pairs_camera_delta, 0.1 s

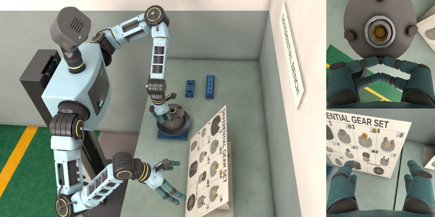R 46 255 1057, 76 36 54, 12 74 -66, 112, tips 18 -66 131, 19 65 131, -19 65 132, -19 -66 131. L -7 54 1436, 9 66 75, 56 59 -58, 6, tips 19 11 107, 19 -11 108, -19 -5 106, -19 5 106. Base. Camera 1223, -8 -66 -75

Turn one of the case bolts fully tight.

R: position x=+0 y=+0 z=+0 rotation rx=+0.0 ry=+0.1 rz=+0.0 grip=-1 thumb thumb_x=+0 thumb_y=+0 thumb_z=+0 index index_x=+0 index_y=+0 index_z=+0 middle middle_x=+0 middle_y=+0 middle_z=+0 ring ring_x=+0 ring_y=+0 ring_z=+0 | L: position x=-3 y=-5 z=+5 rotation rx=+1.8 ry=+14.1 rz=+16.1 grip=-6 thumb thumb_x=+0 thumb_y=-13 thumb_z=-9 index index_x=+0 index_y=+19 index_z=-17 middle middle_x=+0 middle_y=+16 middle_z=-16 ring ring_x=+0 ring_y=-16 ring_z=-15 | base forward=+0 left=+0 turn_left=+0.0
